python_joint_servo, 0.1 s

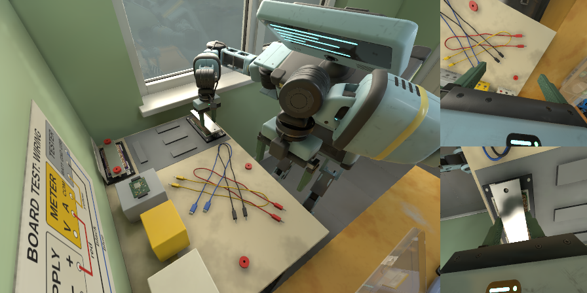R joints 96 92 -63 138 -87 91 -35, 324 -382 56, -1 0 -100, 99 -15 -1, 48. L joints 147 23 -92 96 -64 96 -107, 469 73 233, 0 0 -100, 0 100 0, 110. Torso joints 362. Base. Camera 781 206 606, -48 -54 -69, -74 67 0
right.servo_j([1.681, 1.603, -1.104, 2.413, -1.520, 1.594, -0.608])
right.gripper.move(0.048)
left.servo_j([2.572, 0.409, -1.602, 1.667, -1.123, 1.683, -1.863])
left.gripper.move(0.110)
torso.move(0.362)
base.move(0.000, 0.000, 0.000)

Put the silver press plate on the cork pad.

right.servo_j([1.666, 1.602, -1.116, 2.414, -1.542, 1.578, -0.605])
right.gripper.move(0.039)
